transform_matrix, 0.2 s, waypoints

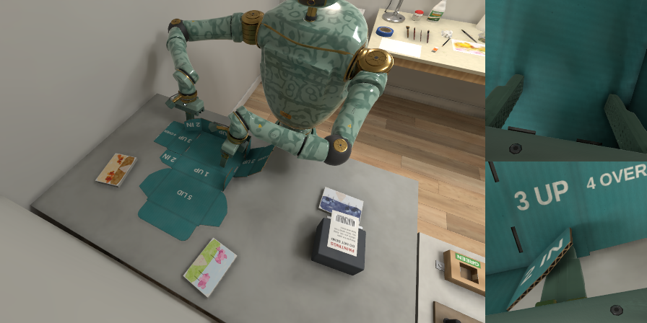R 488 -264 26, 15 3 -99, 20 -98 0, 0. L 507 -35 17, 6 -26 -96, -98 -22 0, 90. Base. Camera 900 348 707, -47 -38 -80, -63 78 0
right matrix: 0.967 0.204 0.153 0.488 0.202 -0.979 0.027 -0.264 0.155 0.005 -0.988 0.026; gripper: 0.000
left matrix: 0.209 -0.976 0.059 0.507 -0.941 -0.217 -0.259 -0.035 0.265 -0.001 -0.964 0.017; gripper: 0.090
base: 0.000 0.000 0.000

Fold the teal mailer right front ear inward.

right matrix: 0.966 0.204 0.157 0.515 0.202 -0.979 0.029 -0.235 0.160 0.004 -0.987 0.026
left matrix: 0.210 -0.976 0.061 0.507 -0.942 -0.219 -0.253 -0.035 0.260 -0.004 -0.965 0.006
